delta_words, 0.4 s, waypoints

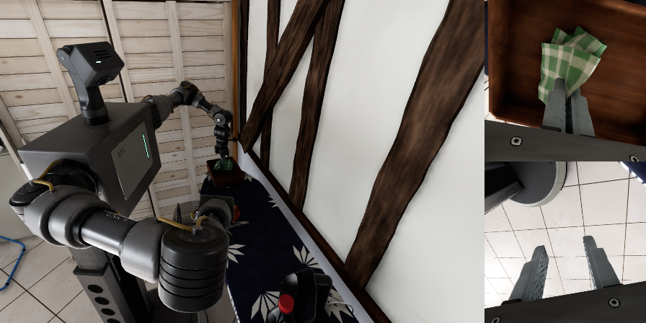R -116 699 434, -21 98 -3, 90 19 -38, 40. L -109 763 1221, -2 100 8, 34 8 -94, 3. Base. Camera 1760, 1 53 85, 100 -1 0

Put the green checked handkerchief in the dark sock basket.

R right 1 near 1 tipaway 0 L right 19 down 23 near 50 tipaway 10 tipleft 4 close 3 B500500500
